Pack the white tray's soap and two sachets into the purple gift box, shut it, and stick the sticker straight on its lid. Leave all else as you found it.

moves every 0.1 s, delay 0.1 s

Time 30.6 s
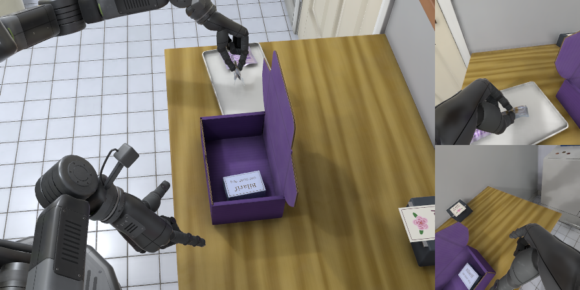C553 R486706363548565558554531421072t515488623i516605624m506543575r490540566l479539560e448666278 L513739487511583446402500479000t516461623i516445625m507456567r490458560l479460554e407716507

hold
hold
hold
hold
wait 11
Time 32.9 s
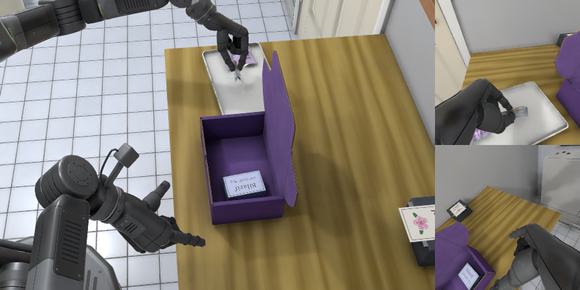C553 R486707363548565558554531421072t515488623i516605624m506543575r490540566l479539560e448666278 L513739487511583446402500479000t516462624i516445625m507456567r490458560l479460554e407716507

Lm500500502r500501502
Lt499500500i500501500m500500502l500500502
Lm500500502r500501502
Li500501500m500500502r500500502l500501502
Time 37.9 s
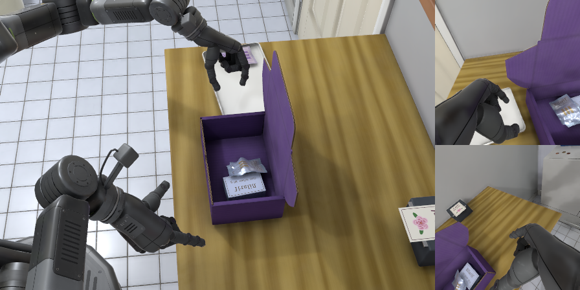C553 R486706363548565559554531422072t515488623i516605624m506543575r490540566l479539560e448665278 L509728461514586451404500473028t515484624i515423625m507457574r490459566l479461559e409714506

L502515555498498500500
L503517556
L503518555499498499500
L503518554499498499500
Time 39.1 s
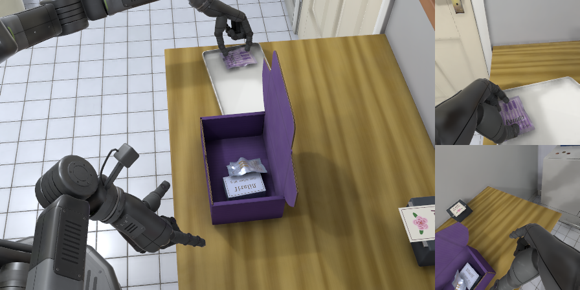C553 R486706363548565558554531421072t515488623i516605624m506543575r490540566l479539560e448665278 L514748511517583447405500469028t515484624i515423625m507457574r490459566l479461559e408715506

L503503499500502499500
L506507497499505499500
L505509497
L501507497500502500500
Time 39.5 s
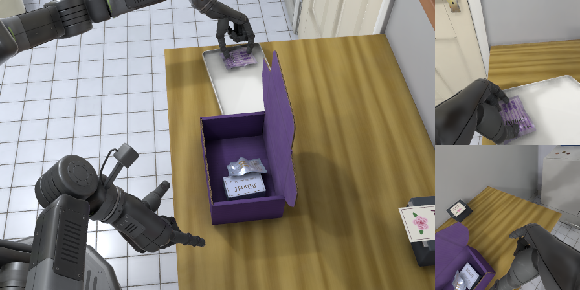C553 R486707363548565558554530421072t515488623i516605624m506543575r490540566l479539560e448665278 L515750510515583446404500473028t515484624i515423625m507457574r490459566l479461559e411716505

L499504499
Lt500499500
hold
Lt499496500i500502500
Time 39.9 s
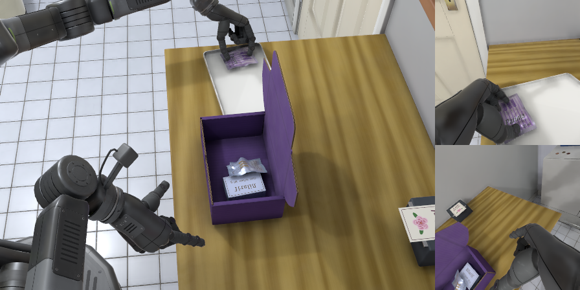C553 R486706363548565558554530422072t515488623i516605624m506543575r490540566l479539560e448665278 L515751511515583446403500474029t516484624i515423625m507457574r490459566l479461559e412717504

Lt499491500i500508500
Lt499488500i500512500
Lt499488500i500512500
Lt499488500i501513500
Lt499487500i501512500
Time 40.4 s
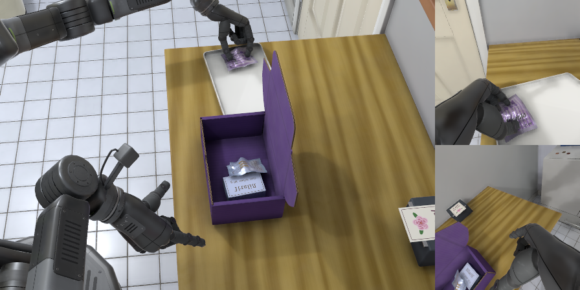C553 R486707363548565558554531421072t515488623i516605624m506543575r490540566l479539560e448666278 L516752511515583446403500474018t516477625i515431626m507457574r490459566l479461559e412717504

Lt498494499i500508499
Lt498492499i500506499
Lt499492498i501507498r500500499
Lt499490497i501508498m500500497r500500497l500500498
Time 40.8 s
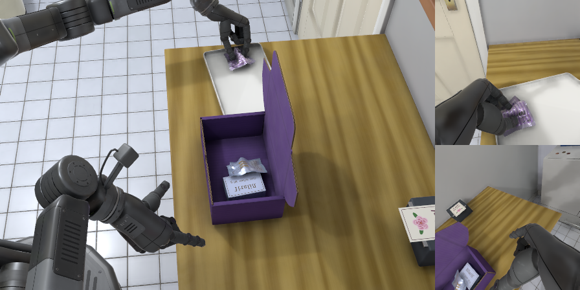C553 R486707363548565558554531422072t515488623i516605624m506543575r490540566l479539560e448666278 L516752510515583446403500474006t517470625i516440626m507457574r490459566l479461559e412717504

L499500499
L499494497m500500497r500500497l501500497
L499487496m500500497r500500497
L499481495m500500497l500500498
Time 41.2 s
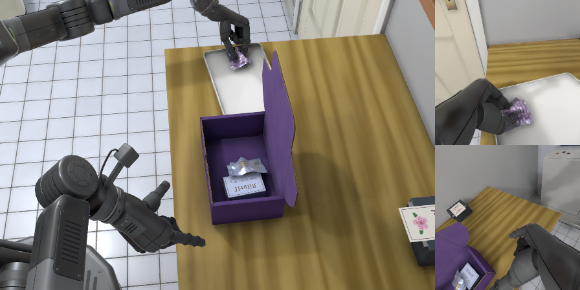C553 R486707363548565558554531421072t515488623i516605624m506543575r490540566l479539560e448666278 L516751510515583446403500474000t516464624i516445625m507457571r490459563l479461557e412717504

L498477494m500500497r499500497l500499498
L494475495m500500497r499499498
L491474496
L492482498r500499499l500499499
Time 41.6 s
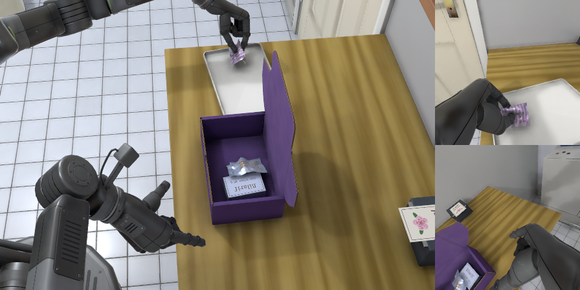C553 R486706363548565558554531421072t515488623i516605624m506543575r490540566l479539560e448665278 L515743508515583446403500474000t515463623i516446625m507456567r490459560l479460554e410714506

hold
hold
hold
hold
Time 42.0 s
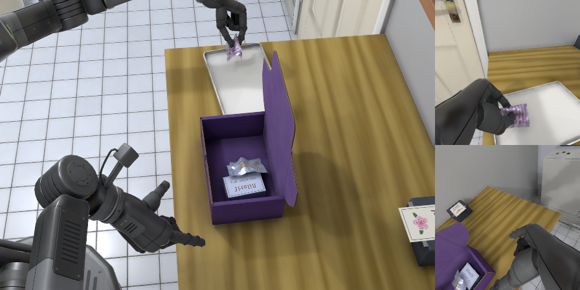C553 R486706363548565558554530421072t515488623i516605624m506543575r490540566l479539560e448665278 L513739508515583446404500474000t515463623i516446625m507456566r490458559l478459554e408713508

hold
hold
hold
hold
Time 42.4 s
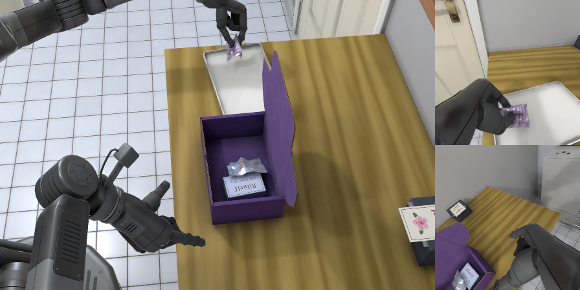C553 R486706363548565558554531421072t515488623i516605624m506543575r490540566l479539560e448665278 L513739508515583446404500474000t515463623i516446625m507456566r490458559l478459554e408713508

hold
hold
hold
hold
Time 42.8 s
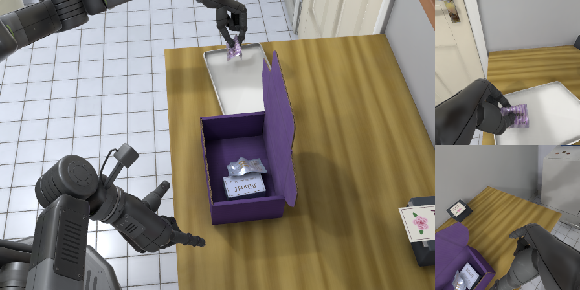C553 R486706363548565558554531421072t515488623i516605624m506543575r490540566l479539560e448665278 L513739508515583446404500474000t515463623i516446625m507456566r490458559l478459554e408713508

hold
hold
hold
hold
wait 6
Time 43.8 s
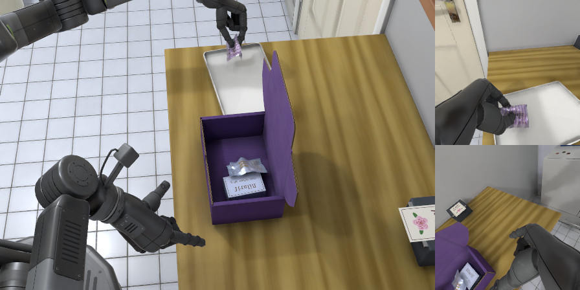C553 R486706363548565558554531421072t515488623i516605624m506543575r490540566l479539560e448665278 L513739508515583446404500474000t515463623i516446625m507456566r490458559l478459554e408713508

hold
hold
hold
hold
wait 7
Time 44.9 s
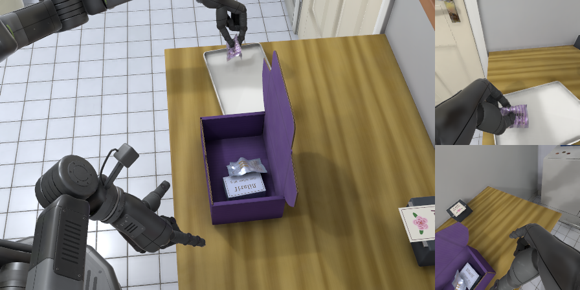C553 R486706363548565558554531421072t515488623i516605624m506543575r490540566l479539560e448665278 L513739508515583446404500474000t515463623i516446625m507456566r490458559l478459554e408713508

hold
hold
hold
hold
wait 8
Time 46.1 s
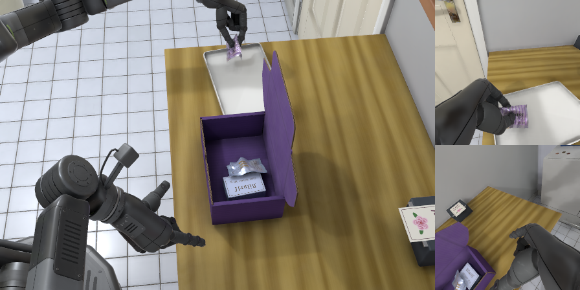C553 R486706363548565558554531421072t515488623i516605624m506543575r490540566l479539560e448665278 L513739508515583446404500474000t515463623i516446625m507456566r490458559l478459554e408713508

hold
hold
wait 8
Rt500504501i500497501 L496490478501500500500e491496505
Rt500509501i500491501 L492483457502500500500
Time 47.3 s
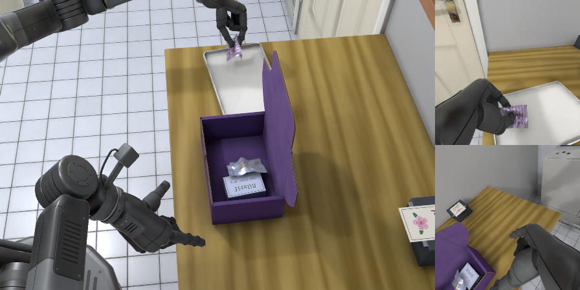C553 R486706363548565558554531421072t515488623i516605624m506543575r490540566l479539560e448665278 L513739508515583446404500474000t515463623i516446625m507456566r490458559l478459554e408713508

Rt500511501i500489501 L490479446502500500500
Rt500513500i500488500 L490479446502500500500
Rt500512500i500487500 L490479447502500501500
Rt500513500i500487500 L491480447502501501500
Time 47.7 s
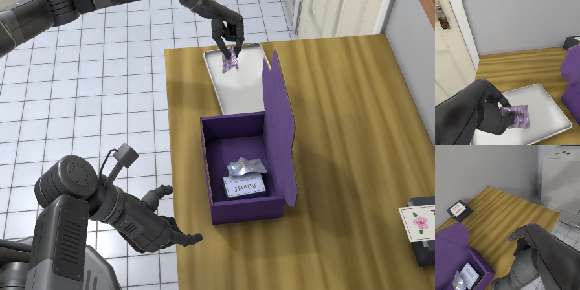C553 R486706363548565559554531422054t515500624i516593625m506543575r490540566l479539560e447665278 L510732489515584449404501474000t515463623i516446625m507456566r490458559l478459553e403711510

Rt500514500i500487500 L492481447
Rt500513500i500488500 L494484447501500500500
Rt500510500i500488500 L498488445502500501500
Rt500509500i500496500 L503492444502500501500
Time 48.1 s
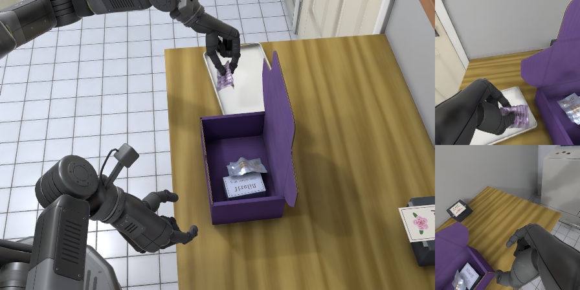C553 R486707363548565558554531421029t515516624i516577625m506543575r490540566l479539560e448665278 L507725467514586451403501474000t515463623i516446625m507456566r490458559l478459553e406711509

Rt500503500i500496500 L506496443502501501500
Rt500502500i499497500 L508498443502501500500
Ri500498500 L508499445502500500500
Rt501511498i501489498m500500498r500501498l500501498 L507500446502500500500
